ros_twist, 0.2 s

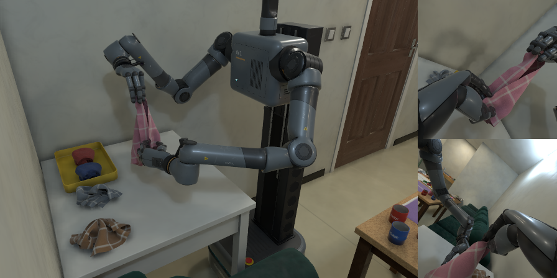R 557 -37 1131, 0 48 -87, -2 87 48, 0, tips 8 47 121, 23 42 122, 6 56 128, -13 48 121. L 544 -3 963, -35 -93 -8, -93 36 -1, 21, tips 17 -28 124, 25 -65 125, 6 -65 124, -14 -66 121. Base. Camera 861 925 1477, -46 -76 -46, -86 51 0

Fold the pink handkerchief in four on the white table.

right_twist: {linear: {x: 0.000, y: 0.000, z: 0.000}, angular: {x: 0.00, y: 0.00, z: 0.00}}
right_gripper: {position: 0.000}
right_thumb: {thumb_x: 0.000, thumb_y: 0.000, thumb_z: 0.000}
right_index: {index_x: 0.000, index_y: 0.000, index_z: 0.000}
right_middle: {middle_x: 0.000, middle_y: 0.000, middle_z: 0.000}
right_ring: {ring_x: 0.000, ring_y: 0.000, ring_z: 0.000}
left_twist: {linear: {x: -0.029, y: 0.010, z: -0.001}, angular: {x: 0.00, y: 0.00, z: 0.00}}
left_gripper: {position: 0.017}
left_thumb: {thumb_x: -0.001, thumb_y: -0.021, thumb_z: -0.003}
left_index: {index_x: 0.002, index_y: 0.007, index_z: -0.002}
left_middle: {middle_x: 0.000, middle_y: 0.000, middle_z: 0.000}
left_ring: {ring_x: 0.007, ring_y: 0.029, ring_z: 0.000}
cmd_vel: {linear: {x: 0.000, y: 0.000}, angular: {z: 0.00}}
